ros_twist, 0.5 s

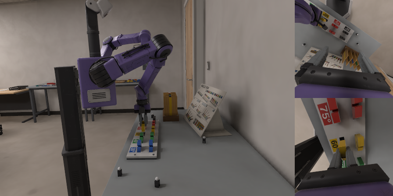R 295 -19 84, 0 -1 -100, 93 -36 0, 18. L 387 177 407, 0 0 -100, 0 100 0, 94. Base. Camera 15 -1171 472, 26 95 -19, 96 -27 -5

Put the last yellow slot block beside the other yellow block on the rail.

right_twist: {linear: {x: -0.001, y: 0.002, z: -0.018}, angular: {x: -0.01, y: 0.01, z: 0.01}}
right_gripper: {position: 0.000}
left_twist: {linear: {x: 0.000, y: 0.000, z: 0.000}, angular: {x: 0.00, y: 0.00, z: 0.00}}
left_gripper: {position: 0.094}
cmd_vel: {linear: {x: 0.000, y: 0.000}, angular: {z: 0.000}}
